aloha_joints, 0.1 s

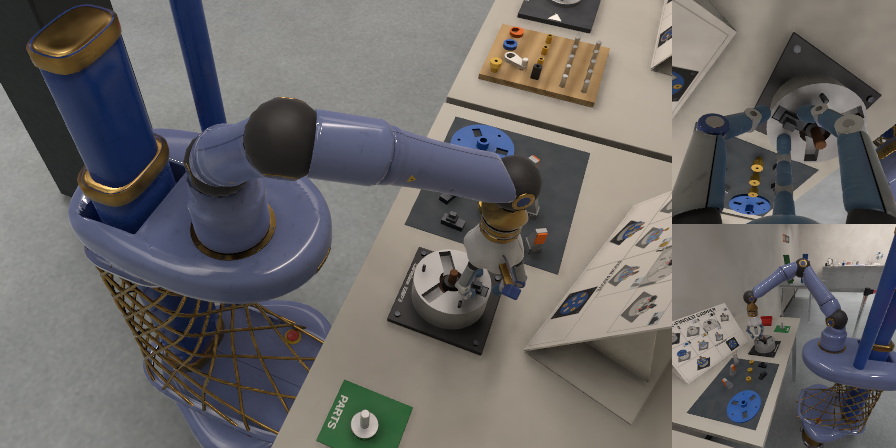R joints 37 42 60 101 -40 63 -144, 522 44 933, 0 0 -100, -100 -2 0, 34, tips 0 -25 146, 22 13 147, -22 12 147. Torso joints 509. Base. Camera 550 -569 1817, -27 56 -78, 91 42 -2
[0.650, 0.727, 1.054, 1.756, -0.707, 1.091, -2.515, 0.24, 0.000, -0.025, 0.146, 0.022, 0.013, 0.147, -0.022, 0.012, 0.147, 0.509, 0.000, 0.000, 0.000]

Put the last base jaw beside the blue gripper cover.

[0.651, 0.727, 1.054, 1.756, -0.707, 1.091, -2.515, 0.10, 0.000, -0.025, 0.146, 0.009, 0.005, 0.147, -0.009, 0.005, 0.147, 0.509, 0.000, 0.000, 0.000]
